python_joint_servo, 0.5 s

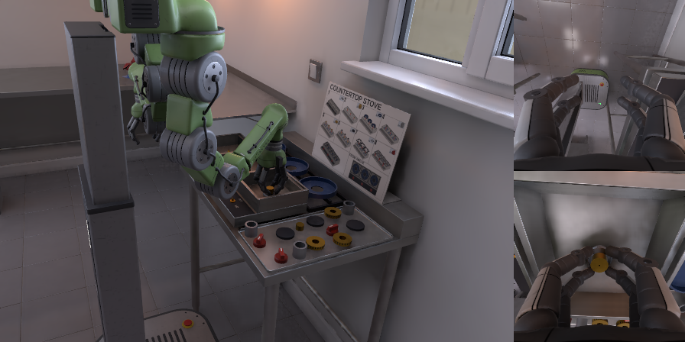R joints -31 -8 36 87 112 157 139, 405 -1 68, -1 0 -100, 100 8 -1, 16, tips 19 -16 147, 18 16 146, -18 16 147, -18 -16 146. L joints 88 -61 86 85 124 143 -141, 90 454 121, 0 0 -100, 100 6 0, 60, tips 18 38 147, 18 -38 146, -18 -38 146, -18 38 146. Torso joints 751. Base. Camera -204 -1093 728, 41 80 -43, 90 -43 5
right.servo_j([-0.545, -0.132, 0.628, 1.525, 1.957, 2.739, 2.425])
right.gripper.move(0.016)
right.move_thumb(0.019, -0.016, 0.147)
right.move_index(0.018, 0.016, 0.146)
right.move_middle(-0.018, 0.016, 0.147)
right.move_ring(-0.018, -0.016, 0.146)
left.servo_j([1.535, -1.065, 1.509, 1.484, 2.158, 2.500, -2.461])
left.gripper.move(0.060)
left.move_thumb(0.018, 0.038, 0.147)
left.move_index(0.018, -0.038, 0.146)
left.move_middle(-0.018, -0.038, 0.146)
left.move_ring(-0.018, 0.038, 0.146)
torso.move(0.751)
base.move(0.000, 0.000, 0.000)

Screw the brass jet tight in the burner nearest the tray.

right.servo_j([-0.549, -0.227, 0.808, 1.397, 2.054, 2.618, 1.564])
right.gripper.move(0.017)
right.move_index(0.018, 0.017, 0.146)
right.move_middle(-0.018, 0.017, 0.147)
right.move_ring(-0.018, -0.017, 0.147)
left.move_index(0.018, -0.039, 0.147)
left.move_middle(-0.018, -0.039, 0.147)
left.move_ring(-0.018, 0.039, 0.147)
